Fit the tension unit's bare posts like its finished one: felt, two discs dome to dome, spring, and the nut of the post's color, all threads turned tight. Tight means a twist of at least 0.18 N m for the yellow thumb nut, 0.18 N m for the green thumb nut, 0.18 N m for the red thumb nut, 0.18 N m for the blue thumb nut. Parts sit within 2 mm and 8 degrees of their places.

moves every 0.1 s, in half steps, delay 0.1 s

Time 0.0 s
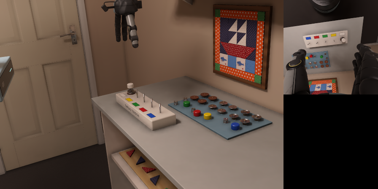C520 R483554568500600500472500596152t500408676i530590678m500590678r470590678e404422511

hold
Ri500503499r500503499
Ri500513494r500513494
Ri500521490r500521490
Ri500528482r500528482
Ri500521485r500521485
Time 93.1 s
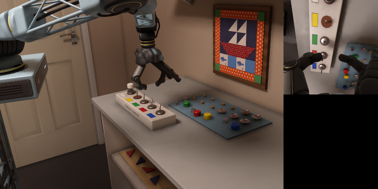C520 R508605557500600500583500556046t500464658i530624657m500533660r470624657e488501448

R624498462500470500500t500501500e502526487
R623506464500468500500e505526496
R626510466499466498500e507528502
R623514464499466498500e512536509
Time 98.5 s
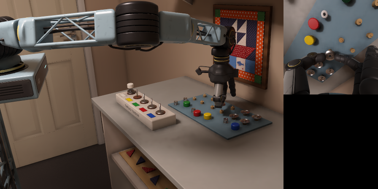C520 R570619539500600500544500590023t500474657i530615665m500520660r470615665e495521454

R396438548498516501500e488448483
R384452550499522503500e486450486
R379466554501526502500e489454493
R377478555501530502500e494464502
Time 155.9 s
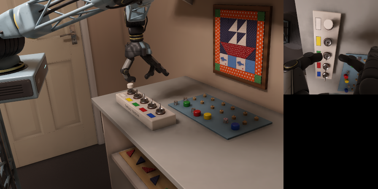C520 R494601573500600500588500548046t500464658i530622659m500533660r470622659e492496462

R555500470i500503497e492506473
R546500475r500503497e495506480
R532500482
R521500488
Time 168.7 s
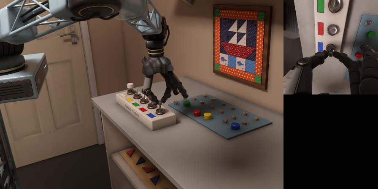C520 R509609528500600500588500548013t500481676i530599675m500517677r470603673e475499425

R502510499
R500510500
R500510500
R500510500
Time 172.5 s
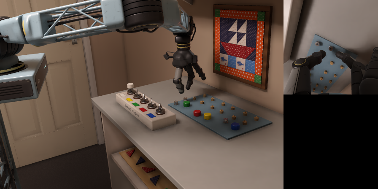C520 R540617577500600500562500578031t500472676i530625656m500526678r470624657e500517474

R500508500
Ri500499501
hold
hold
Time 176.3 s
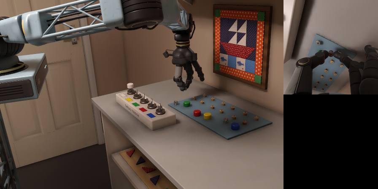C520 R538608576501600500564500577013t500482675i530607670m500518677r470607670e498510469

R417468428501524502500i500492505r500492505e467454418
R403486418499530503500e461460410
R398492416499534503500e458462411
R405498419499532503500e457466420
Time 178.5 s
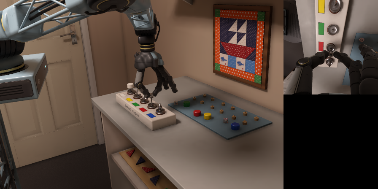C520 R501607544500600500588500548013t500482675i530595676m500518677r470598675e482497438

R500504500
hold
R500502500
hold
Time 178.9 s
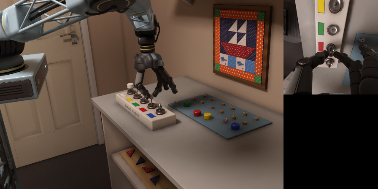C520 R501608544500600500588500548013t500482675i530595676m500518677r470598675e482498438

R500504500
hold
R499504498
R499504498
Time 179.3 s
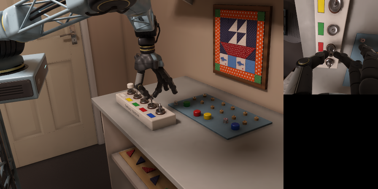C520 R501608544500600500588500548013t500482675i530595676m500518677r470598675e482498438

R500508500e503512497
R500510500
R500512500
R500510500
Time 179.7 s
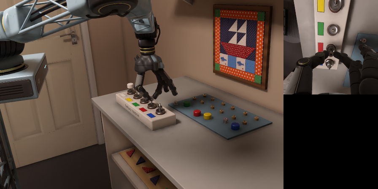C520 R501610544500600500588500548013t500482675i530595676m500518677r470598675e483500438

R500510500
R500510500
R500510500
R500510500
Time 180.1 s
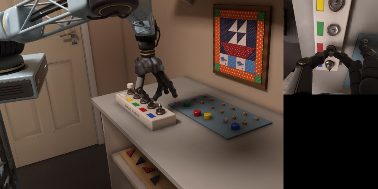C520 R501613544500600500588500548013t500482675i530595676m500518677r470598675e483501438

R500510500
R500508500
hold
hold
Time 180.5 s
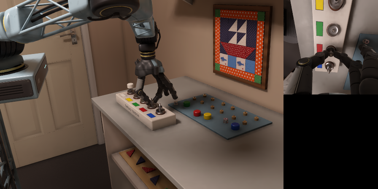C520 R501614544500600500588500548013t500482675i530595676m500518677r470598675e484502439

hold
R500498500t500503499m500494498
Rt500500499m500499500
R500498500t500499500m500501500
Rt500499500
Rt500499500m500501500
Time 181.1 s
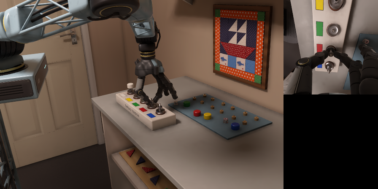C520 R501614544500600500588500548015t500480675i530595676m500519678r470598675e484501439

R500498500t500499500m500501500
R500496500t500494500i500502499m500505500r500502499
R500490500t500492500i500515492m500507500r500514492e498502494
R500472500i500517491m500506500r500515491
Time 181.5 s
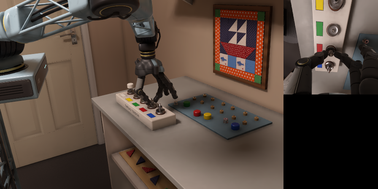C520 R501613544500600500588500548020t500478675i530595676m500522678r470599675e484501438

R504456505i500517490m500503500r500513491
R523452524500502500500i500516489r500507495e502478518
R548462545500504500500i500513490r500513489e518494538
R573478567500506500500i500510492e535510562
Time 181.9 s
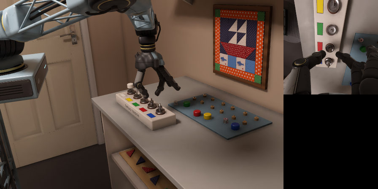C520 R504605547500600500588500547030t500472675i530617664m500526678r470612668e484498442

R586492580500506500500r500510491e543518580
R589506583500506500500r500507494e544526586
R585518576500508500500i500502499r500503497e540534581
R559536553r500503497e530538559
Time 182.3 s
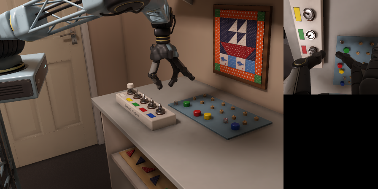C520 R522604563499600500590501543031t500472675i530624658m500526678r470620661e493503459

R534552530r500504496e519536536
R512554510r500503497e511528517
R503546503i500501499r500503497e506524506
R500532500i500502498r500503497e504518499
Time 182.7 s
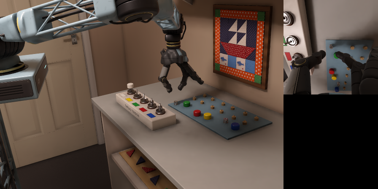C520 R528614569499600500591501541031t500472675i530623659m500526678r470619662e496510465

R499524498r500503497
R499514498r500504497
R500506500
R500502500
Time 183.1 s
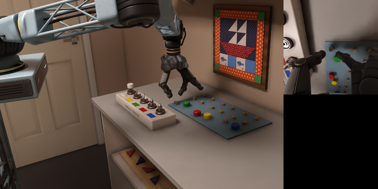C520 R528618569499600500591501541031t500472675i530623659m500526678r470617664e497512465

Rr500505496
Rr500505496
Rr500504496
hold
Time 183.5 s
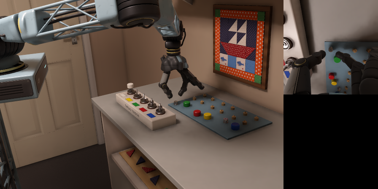C520 R528618569500600500591500541031t500472675i530623659m500526678r470623659e497512465

Rr500503497
Rr500503497
hold
R500502500
R500514500
R502530499r500503497
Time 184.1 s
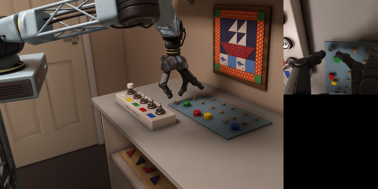C520 R528619569500600500591500541031t500472675i530623659m500526678r470621661e497512465

R502534499e504520505
R500528500e503520503
R498518501r500503497e503516501
R498512501
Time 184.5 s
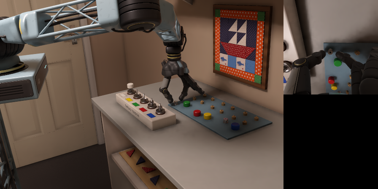C520 R529625569499600500591501541031t500472675i530623659m500526678r470619662e498516466

R500508500r500503497
R500506500r500503497
Rr500503497
Rr500503497
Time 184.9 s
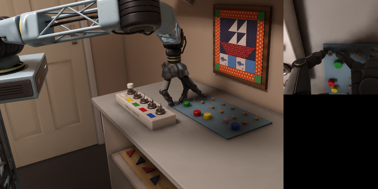C520 R529627569500600500591500541031t500472675i530623659m500526678r470617663e498517466

hold
Rr500505496
Rr500506495
hold
Rr500505496
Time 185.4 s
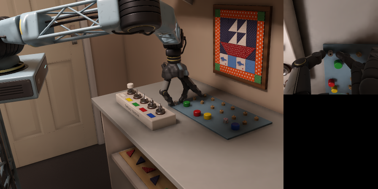C520 R529627569500600500591500541031t500472675i530623659m500526678r470619662e498517466

Rr500505496
Rt500501500i500502498m500499500r500506495
Rt500504500m500496500
hold
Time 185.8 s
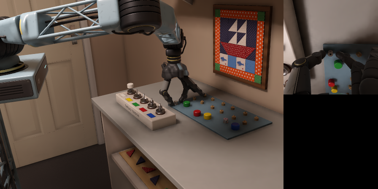C520 R529627569500600500591500541030t500472675i530622659m500526678r470623658e498517466

Rm500496500
Rt500504500m500496500
Rt500504500m500496500
Rm500496500
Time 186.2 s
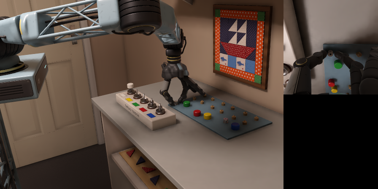C520 R529627569500600500591500541021t500476675i530622660m500521678r470625657e498517466

Rt500504500m500496500
Rt500504500m500496500
Rt500501500m500499500
Rt500501500i500502498m500496499r500499501
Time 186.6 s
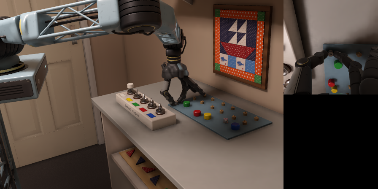C520 R529627569500600500591500541015t500480676i530622660m500518678r470625657e498517466

Rt500504499i500499501m500492497r500496503
R500496500t500506497i500495504m500488495r500492506
R500478500i500492506r500493506
R500456500t500508497i500491507m500489496r500492506e495478491
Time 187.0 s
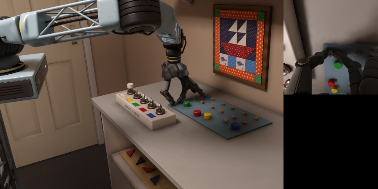C520 R529626569500600500591500541013t500480675i530619662m500516677r470619661e497515466

R500426500i500492506r500492506e491460493
R493408498t500507498i500492505r500492506e487448488
R470410494i500495503r500492505e482442481
R440430486500498500500i500496502r500492505e478448469
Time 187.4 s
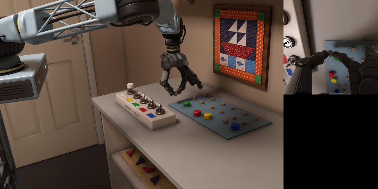C520 R528610569500600500591500541012t500481675i530608670m500516677r470611668e495505463

R409456477500494500500i500494503r500492505e476456462
R390476471498492501500i500493504r500492505e477464459
R392492473499492503500e481476464
R407500478499494503500i500494503r500496502e486486473
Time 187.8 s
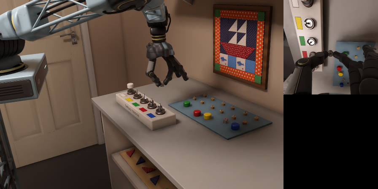C520 R508602564501600500589499545012t500480675i530602673m500516677r470602674e490497455

R430508483501496502500
R449512488
R469516492i500497501r500499500
R485516495
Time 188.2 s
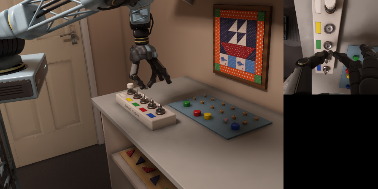C520 R494603561501600500588499548012t500480675i530597675m500516677r470599675e488496452

R495512498i500498501r500498501
R498508501r500497501
hold
hold
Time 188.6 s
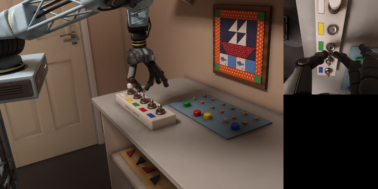C520 R493606561500600500588500547012t500480675i530595676m500516677r470596676e489496452

hold
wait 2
R499502498
R499506498
R499506498e502510499
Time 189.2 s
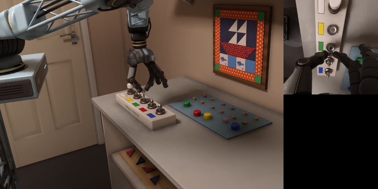C520 R493606560500600500588500547012t500480675i530595676m500516677r470595676e489497452

R500506500
R500504500
R498504501
hold
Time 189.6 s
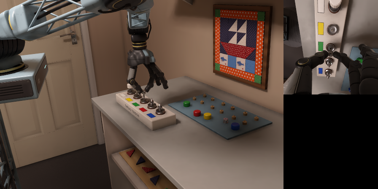C520 R493607560500600500588500547012t500480675i530595676m500516677r470595676e489498452

R500502500
R500502500
R500504500
hold
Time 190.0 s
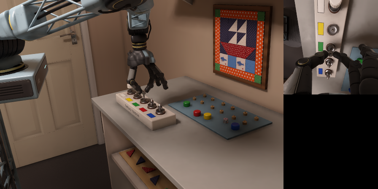C520 R493608561500600500588500547012t500480675i530595676m500516677r470595676e489498452

R500504500
R500504500
R500508500
R500510500
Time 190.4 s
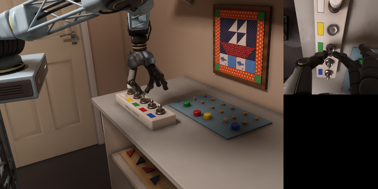C520 R493609561500600500588500547012t500480675i530595676m500516677r470595676e489499452

R500510500
R500510500
R499510498
R500510500e504514499
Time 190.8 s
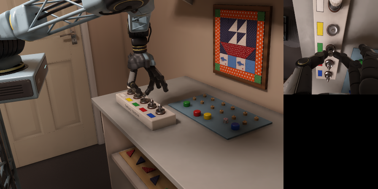C520 R493611560500600500588500547012t500480675i530595676m500516677r470595676e490500453

R500510500e504514499
R500510500
R500510500
R500508500
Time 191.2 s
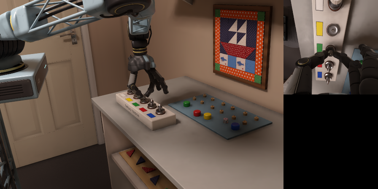C520 R493613561500600500588500547012t500480675i530595676m500516677r470595676e491502453

hold
hold
R498500501
hold
Rt500503499m500494498
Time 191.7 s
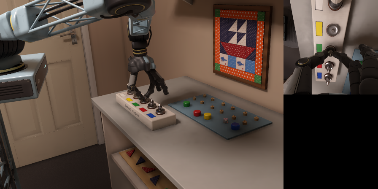C520 R493614561500600500588500547012t500480675i530595676m500516677r470595676e491502453

R500498500t500499500m500499500
Rm500501500
R500498500t500499500
Rt500499500m500501500
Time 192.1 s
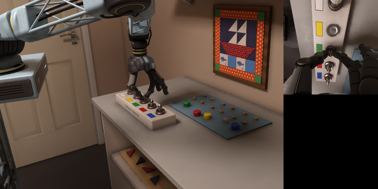C520 R493614561500600500588500547015t500479675i530595676m500517678r470595676e491502453

Rt500499500m500501500
R500498500t500495500i500502499m500505500r500502499
R500494500t500493500i500515492m500507500r500515492
R499480498t500494500i500522487r500520489
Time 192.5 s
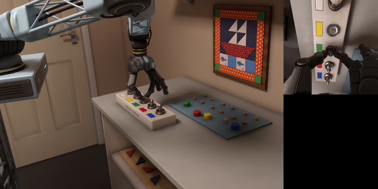C520 R493613561500600500588500547020t500477675i530596676m500520678r470596676e490502453

R501462497i500522486m500504500r500522486e490478497
R519452489500502500500i500514490r500516489e486476484
R546458473500506500500i500510492m500501500r500511491e481482471
R577470455500512500500e480490461
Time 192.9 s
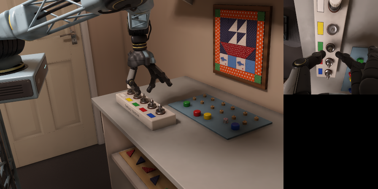C520 R496606559500600500588500547030t500472676i530619662m500525678r470620661e488497449

R601484443498516501500i500504496r500503497e481500460
R611494437498522501500i500502498r500505496e484508461
R614502434500526500500r500505496e486512467
R614504434500528500500e490514472
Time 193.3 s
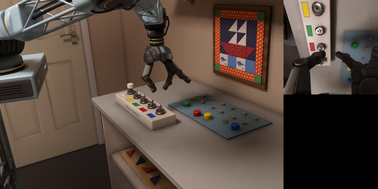C520 R517603547500600500594500534030t500472675i530624658m500526678r470623659e484498441

R614504434499528498500e495516480
R615506436499528498500e500520487
R615508436499528498500e502518495
R613514436499526498500e506524500
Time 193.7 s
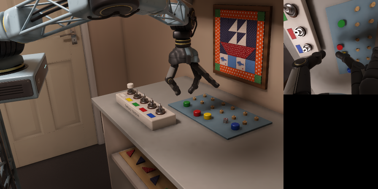C520 R541604533499600500599501514030t500472675i530624657m500526678r470624658e484503438

R611522437499524498500e510530505
R599530443499520496500e514534510
R581538454499514496500e515536512
R561542468499510496500e513534512
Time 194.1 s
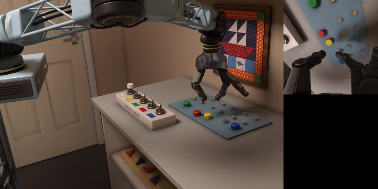C520 R563609520499600500600501498030t500472675i530624657m500526678r470623658e487510440

R541540479499506498500e510528511
R525532487e506522506
R513522493e503512503
R506516498e503512501
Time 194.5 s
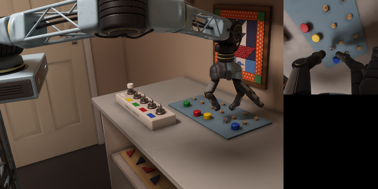C520 R571616515499600500600501494030t500472675i530624657m500526678r470623658e488515442

R503510501e499508498
Re500502500
R500502500
hold
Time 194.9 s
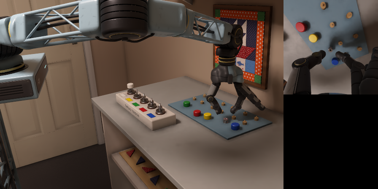C520 R571618515500600500600500494030t500472675i530624657m500526678r470623658e489516442

hold
hold
hold
R499514498
R499530498
